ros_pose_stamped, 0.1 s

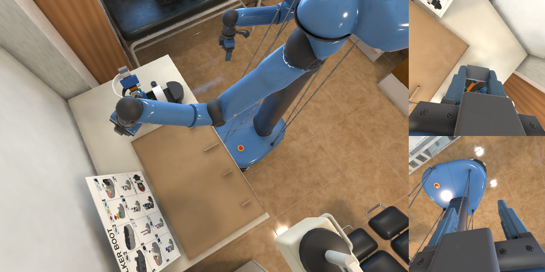R 166 -216 103, 0 0 -100, 0 -100 0, 72. L 666 219 312, 36 -17 -92, 69 -61 38, 37. Base. Camera 421 591 1121, -5 -34 -94, -98 18 -1
right_pose: {position: {x: 0.1656, y: -0.2161, z: 0.1034}, orientation: {x: -1.000, y: 0.001, z: 0.000, w: 0.001}}
right_gripper: {position: 0.0722}
left_pose: {position: {x: 0.6659, y: 0.2190, z: 0.3118}, orientation: {x: 0.889, y: 0.412, z: 0.128, w: 0.154}}
left_gripper: {position: 0.0373}
base: {forward: 0.0000, left: 0.0000, turn_left: 0.000}

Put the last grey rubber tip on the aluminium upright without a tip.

right_pose: {position: {x: 0.1654, y: -0.2161, z: 0.1034}, orientation: {x: -1.000, y: 0.001, z: 0.001, w: 0.000}}
left_pose: {position: {x: 0.6647, y: 0.1723, z: 0.3130}, orientation: {x: 0.826, y: 0.507, z: 0.069, w: 0.236}}
left_gripper: {position: 0.0000}
base: {forward: -0.0001, left: 0.0001, turn_left: 0.000}
